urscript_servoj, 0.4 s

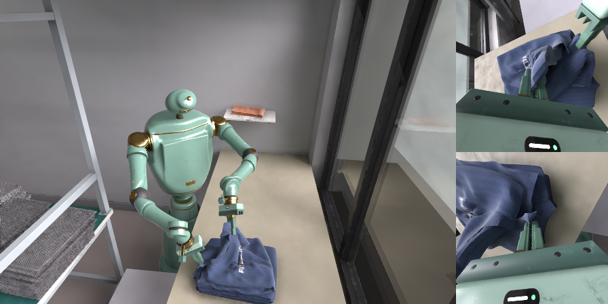R joints 63 20 -45 52 92 -94 -111, 633 -183 902, 15 35 -92, -36 -85 -39, 3. L joints 80 11 -81 73 62 -64 -165, 653 -30 1007, 63 -32 -71, -77 -40 -50, 6. Torso joints 363. Base. Camera 1395 -517 1877, -75 47 -47, 53 85 1
servoj([1.1015, 0.3475, -0.7858, 0.9136, 1.5987, -1.6323, -1.9440]) # right
rq_move(248) # right
servoj([1.3909, 0.1985, -1.4189, 1.2813, 1.0818, -1.1145, -2.8741]) # left
rq_move(242) # left
set_torso([0.363])
set_base([0.000, 0.000, 0.0000])

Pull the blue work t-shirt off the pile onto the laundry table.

servoj([1.0828, 0.3946, -0.7554, 0.9848, 1.6458, -1.6366, -1.9462]) # right
rq_move(251) # right
rq_move(244) # left
set_base([0.000, 0.000, -0.0001])
